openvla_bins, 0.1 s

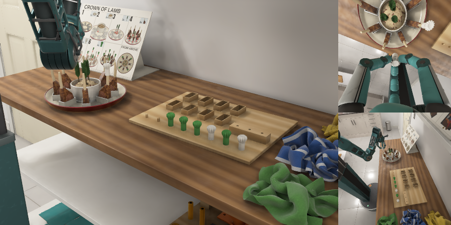R -333 -214 1326, 1 92 40, 68 29 -67, 20, tips 0 -17 152, 17 10 152, -16 9 152. Base. Camera 1415, -1 -92 -40

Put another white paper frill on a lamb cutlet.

119 134 134 128 127 128 9 128 128 128 128 128 128 128 128 128 128 128 128
